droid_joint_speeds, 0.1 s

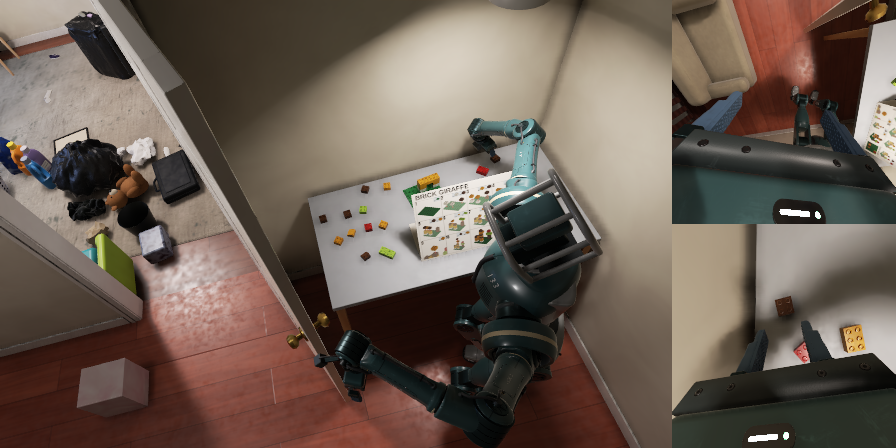R joints 69 100 -113 64 -93 60 -69, 103 -785 94, -33 -27 -90, -63 78 0, 47. L joints -22 133 35 84 129 -99 19, 431 367 491, 0 0 -100, 0 -100 0, 110. Torso joints 429. Base. Camera 271 639 1625, 23 -52 -82, -97 -21 -14

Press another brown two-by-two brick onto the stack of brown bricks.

[-0.18, -0.24, -0.54, -0.38, 0.44, -0.56, -0.16, 0.57, 0.01, -0.01, 0.00, 0.00, 0.00, 0.00, 0.00, 0.00, 0.000, 0.000, 0.000, 0.00]
